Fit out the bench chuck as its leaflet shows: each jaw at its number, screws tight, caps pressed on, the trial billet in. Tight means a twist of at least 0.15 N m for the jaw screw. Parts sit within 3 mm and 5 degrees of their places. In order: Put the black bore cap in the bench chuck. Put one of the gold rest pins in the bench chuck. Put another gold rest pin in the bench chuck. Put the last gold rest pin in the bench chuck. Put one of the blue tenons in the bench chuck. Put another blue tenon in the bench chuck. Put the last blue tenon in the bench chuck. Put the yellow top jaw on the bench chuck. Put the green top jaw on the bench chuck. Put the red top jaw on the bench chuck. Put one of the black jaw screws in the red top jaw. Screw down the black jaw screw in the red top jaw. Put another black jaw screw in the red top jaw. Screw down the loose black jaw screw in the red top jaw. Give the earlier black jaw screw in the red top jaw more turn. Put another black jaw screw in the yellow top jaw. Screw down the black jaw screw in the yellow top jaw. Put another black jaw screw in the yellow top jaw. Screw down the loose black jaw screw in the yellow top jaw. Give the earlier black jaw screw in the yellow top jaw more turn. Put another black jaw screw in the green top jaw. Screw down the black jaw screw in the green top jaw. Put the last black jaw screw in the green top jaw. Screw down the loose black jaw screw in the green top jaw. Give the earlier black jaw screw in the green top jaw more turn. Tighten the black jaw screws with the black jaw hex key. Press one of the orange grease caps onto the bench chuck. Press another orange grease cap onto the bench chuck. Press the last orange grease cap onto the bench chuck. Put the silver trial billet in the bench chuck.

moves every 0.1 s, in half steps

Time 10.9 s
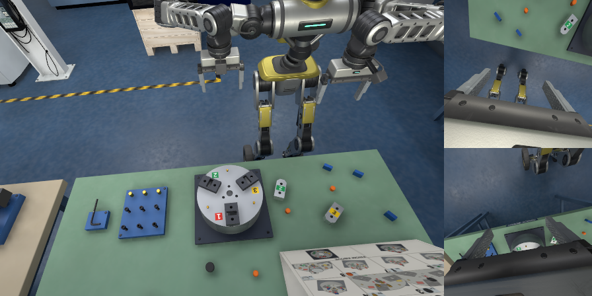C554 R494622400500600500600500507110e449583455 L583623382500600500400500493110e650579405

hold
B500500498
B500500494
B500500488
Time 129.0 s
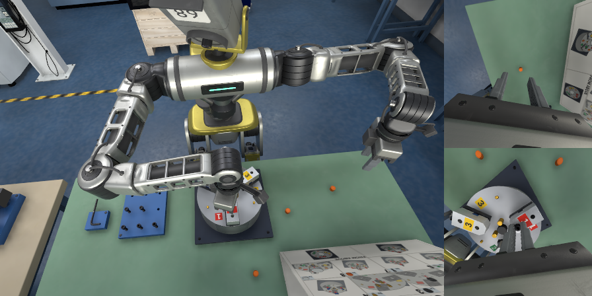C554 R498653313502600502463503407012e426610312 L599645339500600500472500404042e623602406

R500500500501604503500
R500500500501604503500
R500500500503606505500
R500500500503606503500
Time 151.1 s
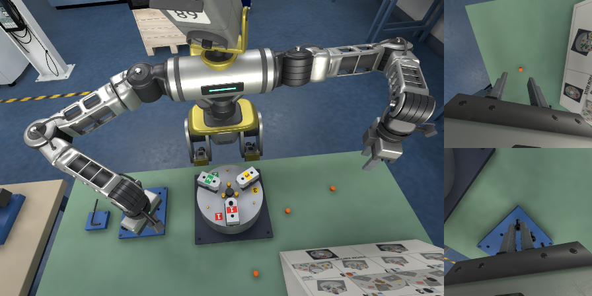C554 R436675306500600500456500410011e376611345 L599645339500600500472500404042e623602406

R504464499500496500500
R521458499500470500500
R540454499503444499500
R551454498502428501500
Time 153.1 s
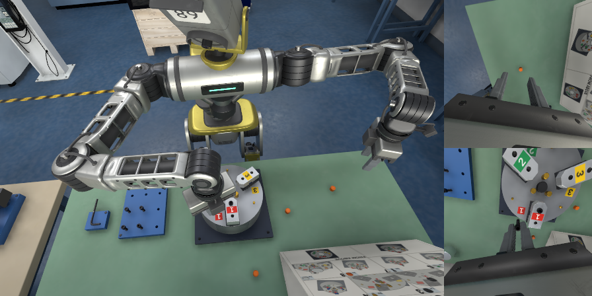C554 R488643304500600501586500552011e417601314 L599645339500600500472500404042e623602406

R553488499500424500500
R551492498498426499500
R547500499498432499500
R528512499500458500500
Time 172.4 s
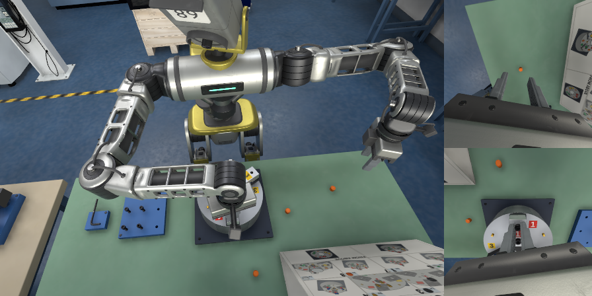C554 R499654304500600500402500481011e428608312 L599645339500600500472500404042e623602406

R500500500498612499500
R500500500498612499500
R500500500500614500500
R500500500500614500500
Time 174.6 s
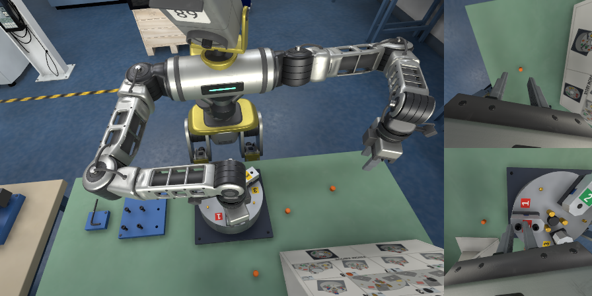C554 R499653304500600500463500593019e428610312 L599645339500600500472500404042e623602406

R500500500500408500500
R500500500500398500500
R500500500500396500500
R500500500500396500500
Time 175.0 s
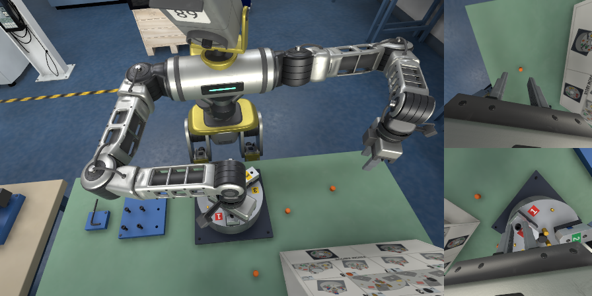C554 R499653304500600500411500545019e428609312 L599645339500600500472500404042e623602406

R500500500500396500500
R500500500500396500500
R500500500500398500500
R500500500500398500500
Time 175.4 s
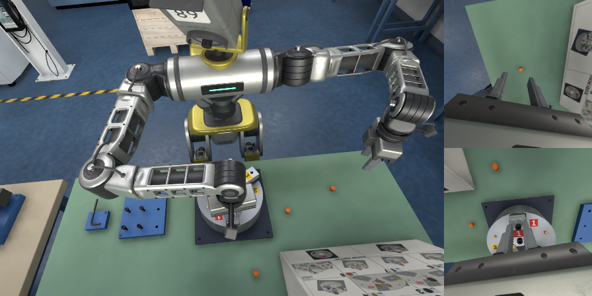C554 R499653304500600500404500471019e428608312 L599645339500600500472500404042e623602406

R500500500500396500500
R498500499500396500500
R498500499500396500500
R500500500500396500500
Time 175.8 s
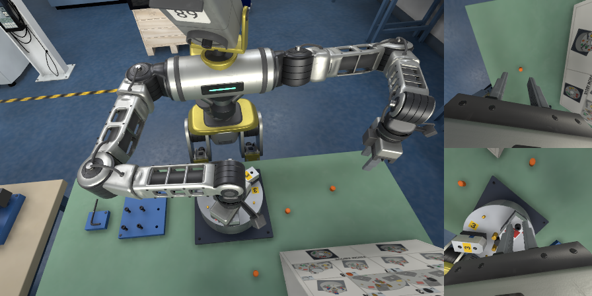C554 R499654304500600500452500412019e428607312 L599645339500600500472500404042e623602406

R500500500500396500500
R500500500500398500500
R500500500500398500500
R500500500500396500500
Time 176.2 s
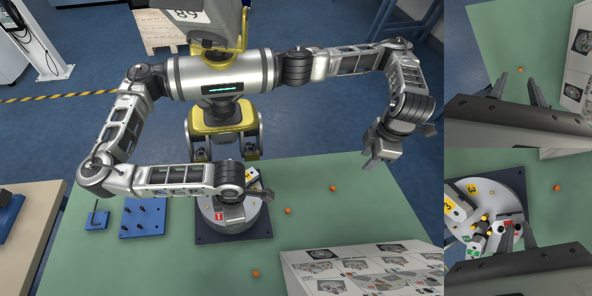C554 R499653304500600500526500403019e427606312 L599645339500600500472500404042e623602406

R500500500500396500500
R500500500500396500500
R500500500500396500500
R500500500499396502500
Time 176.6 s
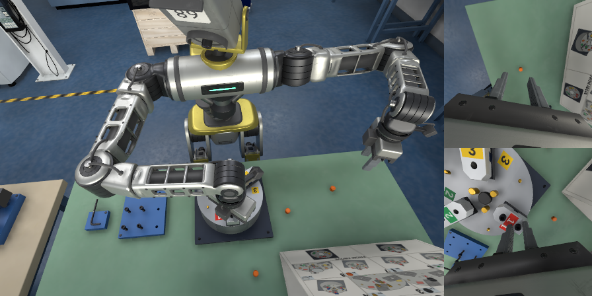C554 R499654304501600500586500449019e427605312 L599645339500600500472500404042e623602406

R500500500499398502500
R500500500502398501500
R500500500502412501500
R500500500500436500500
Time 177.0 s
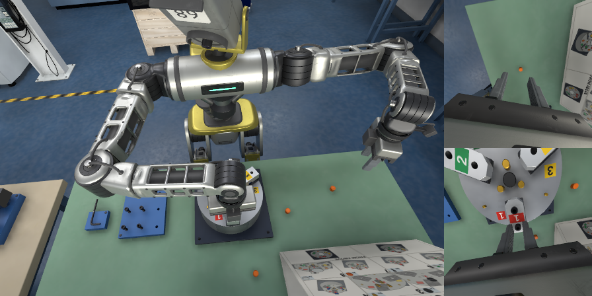C554 R499654304500600500598500518019e428604312 L599645339500600500472500404042e623602406

R500500500500462500500
hold
hold
hold
R500500500500500500480
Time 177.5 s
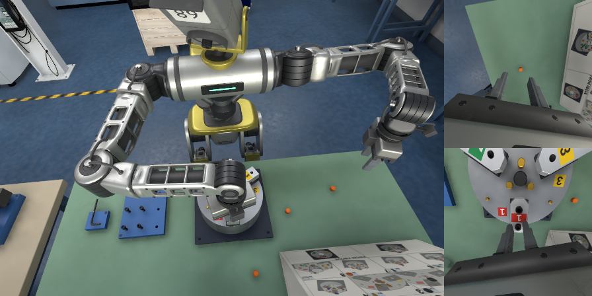C554 R499654304500600500594500535019e427604312 L599645339500600500472500404042e623602406

hold
hold
hold
R500500500500524500500
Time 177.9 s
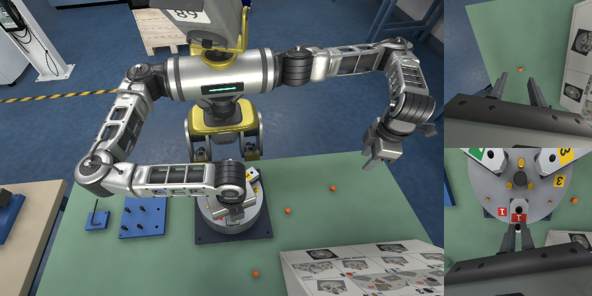C554 R499654304500600500594500535012e427604312 L599645339500600500472500404042e623602406

R500500500500566500500
R500500500500596500500
R500500500500606500500
R500500500500606500500
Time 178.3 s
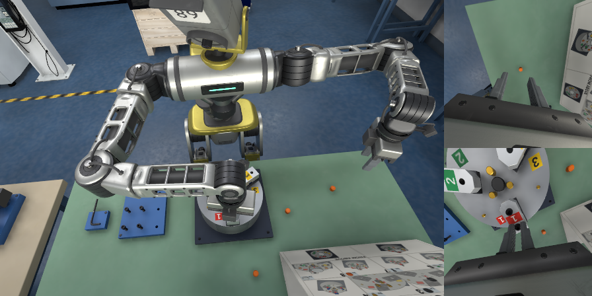C554 R499654304500600500597500474012e427605312 L599645339500600500472500404042e623602406

R500500500500606500500
R500500500500606500500
R500500500500608500500
R500500500499608502500
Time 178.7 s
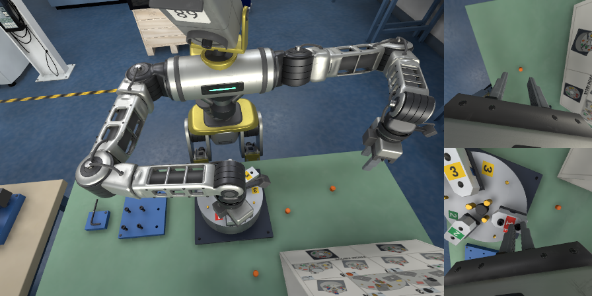C554 R499654304500600500550500413012e427606312 L599645339500600500472500404042e623602406

R500500500499606502500
R500500500500606500500
R500500500498606499500
R500500500498608499500
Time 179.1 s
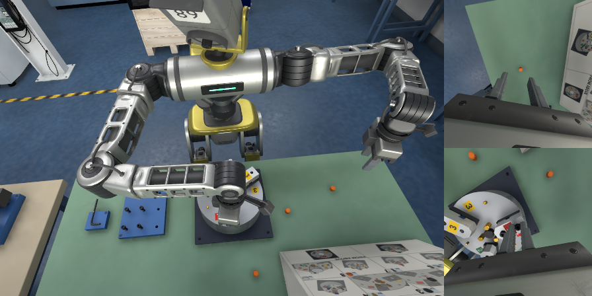C554 R499654304500600500474500404012e428606312 L599645339500600500472500404042e623602406

R500500500500608500500
R500500500500606500500
R500500500500606500500
R500500500500606500500
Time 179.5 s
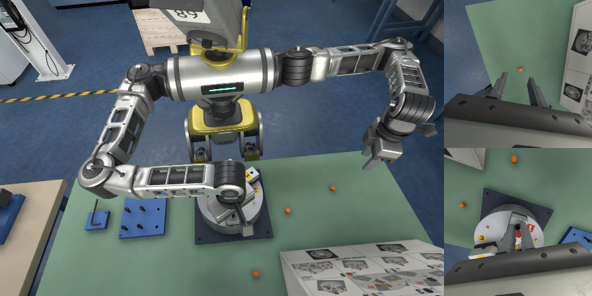C554 R499654304500600500413500451012e428607312 L599645339500600500472500404042e623602406

R500500500500608500500
R500500500500608500500
R500500500499608502500
R500500500499608502500
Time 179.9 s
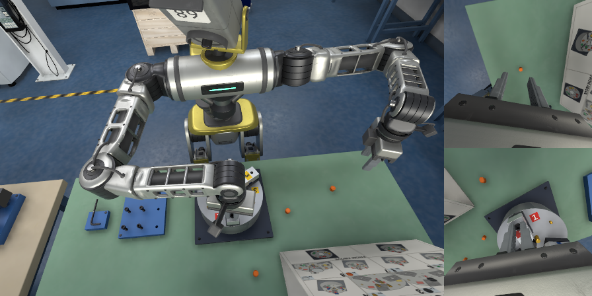C554 R499653304500600500404500528011e428608312 L598645339500600500472500404042e623602406

R500500500500608500500
R500500500500608500500
R500500500500608500500
R500500500500582500500
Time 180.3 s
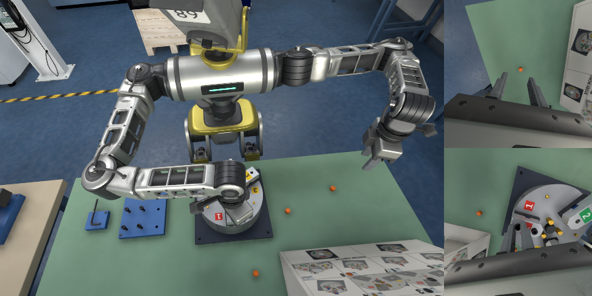C554 R499653304500600500453500588011e428610312 L599645339500600500472500404042e623602406

R500500500500540500500
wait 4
R500502500
hold
hold
